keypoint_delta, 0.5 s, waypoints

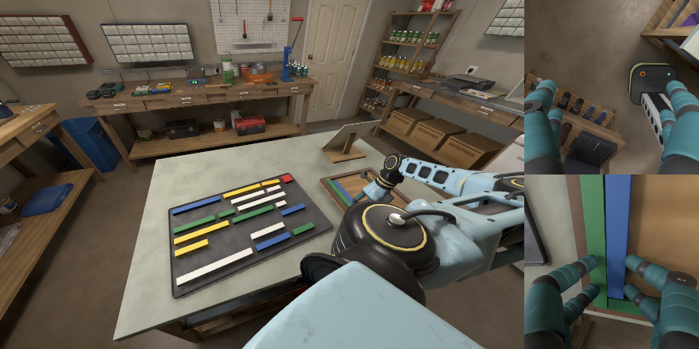R 392 563 419, -22 97 -6, 93 23 29, 28, tips 19 -22 131, 19 22 131, -19 22 131, -19 -22 131. L -530 310 -154, 0 100 0, 68 0 73, 112, tips 19 66 131, 19 -66 131, -19 -66 131, -19 66 131. Base. Head -47 42. Camera 614, 0 67 74, 100 0 0

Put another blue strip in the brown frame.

R503471501504502501496499499t500500500i500499500m500499500r500500500 L499500500501501500501501500 B500500500
